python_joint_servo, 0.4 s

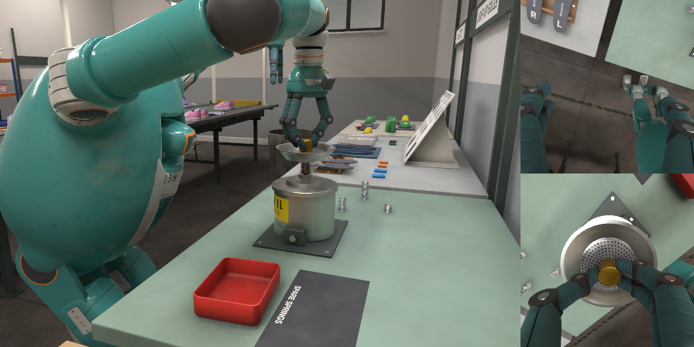R joints 120 55 -72 106 107 -95 -134, 449 -73 204, 0 -1 -100, -85 -53 1, 17, tips 0 -17 144, 12 17 146, -12 17 146. L joints 158 106 -102 115 -60 110 -47, 354 361 322, 0 0 -100, 0 -100 0, 126, tips 0 75 145, 12 -74 147, -12 -74 147. Torso joints 413. Base. Camera 440 -880 333, -10 97 -24, 99 11 -1
right.servo_j([2.098, 0.953, -1.259, 1.842, 1.860, -1.655, -2.331])
right.gripper.move(0.017)
right.move_thumb(0.000, -0.017, 0.144)
right.move_index(0.012, 0.017, 0.146)
right.move_middle(-0.012, 0.017, 0.146)
left.servo_j([2.764, 1.854, -1.782, 2.010, -1.040, 1.920, -0.819])
left.gripper.move(0.126)
left.move_thumb(0.000, 0.075, 0.145)
left.move_index(0.012, -0.074, 0.147)
left.move_middle(-0.012, -0.074, 0.147)
torso.move(0.413)
base.move(0.000, 0.000, 0.000)

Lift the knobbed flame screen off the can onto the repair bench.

right.servo_j([2.077, 0.945, -1.224, 1.837, 1.849, -1.681, -2.690])
right.gripper.move(0.002)
right.move_thumb(0.000, 0.009, 0.131)
right.move_index(0.012, -0.004, 0.137)
right.move_middle(-0.012, -0.003, 0.137)
left.servo_j([2.762, 1.854, -1.784, 2.010, -1.041, 1.918, -0.820])
